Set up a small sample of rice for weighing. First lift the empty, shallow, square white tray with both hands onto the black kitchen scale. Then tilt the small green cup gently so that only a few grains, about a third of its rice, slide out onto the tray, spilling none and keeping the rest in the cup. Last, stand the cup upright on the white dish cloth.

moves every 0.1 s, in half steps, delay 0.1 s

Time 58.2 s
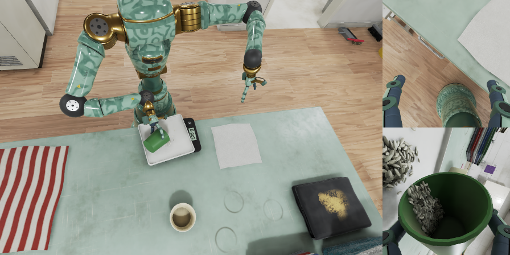C563 R488675324535532412545412486058t500465596i500534597e414650343 L584662376526594476433500426083t500550596i500451597e578618449

hold
hold
hold
hold
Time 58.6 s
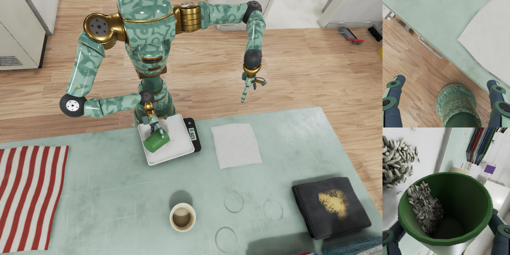C563 R488675324535532412545412486058t500465596i500534597e414650343 L584662376526594476433500426083t500550596i500451597e578618449

hold
hold
hold
hold
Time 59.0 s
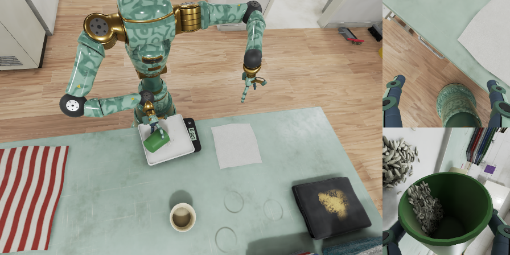C563 R488675324535532412545412486058t500465596i500534597e414650343 L584662376526594476433500426083t500550596i500451597e578618449

hold
hold
hold
hold
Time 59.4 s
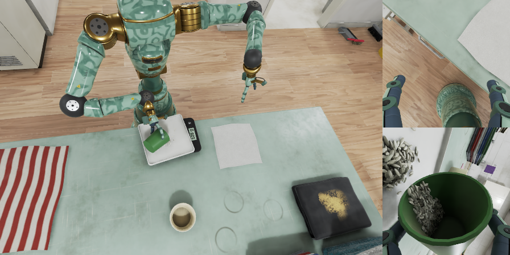C563 R488675324535532412545412486058t500465596i500534597e414650343 L584662376526594476433500426083t500550596i500451597e578618449

hold
hold
hold
hold
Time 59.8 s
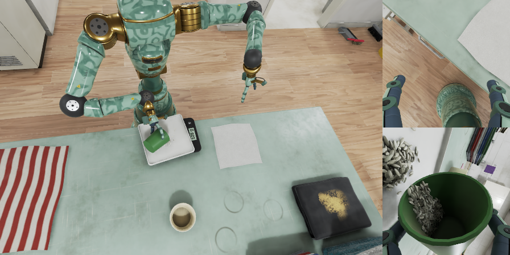C563 R488675324535532412545412486058t500465596i500534597e414650343 L584662376526594476433500426083t500550596i500451597e578618449

hold
hold
hold
hold
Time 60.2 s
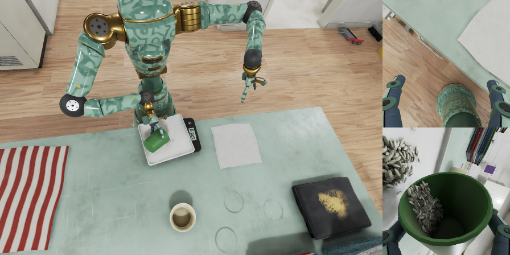C563 R488675324535532412545412486058t500465596i500534597e414650343 L584662376526594476433500426083t500550596i500451597e578618449

hold
hold
hold
hold
